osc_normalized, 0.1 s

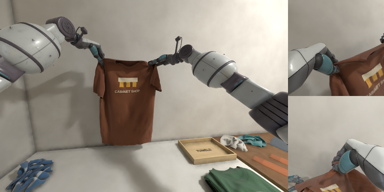R 979 -163 698, 24 94 -25, 97 -23 7, 0, tips 20 46 153, 31 61 154, 5 59 153. L 976 168 698, 47 -37 -80, -80 20 -56, 0, tips 21 -51 154, 31 -66 156, 6 -63 154. Base. Head -8 8. Camera 251 -13 564, 98 -14 -14, -14 -99 0

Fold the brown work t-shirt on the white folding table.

[0.048, 0.000, -0.032, 0.000, 0.000, 0.000, 1.00, 0.000, 0.000, 0.000, 0.000, 0.000, 0.000, 0.000, 0.000, 0.000, 0.045, 0.000, -0.036, 0.000, 0.000, 0.000, 1.00, 0.000, 0.000, 0.000, 0.000, 0.000, 0.000, 0.000, 0.000, 0.000, 0.000, 0.000, 0.000, 0.000, 0.000]
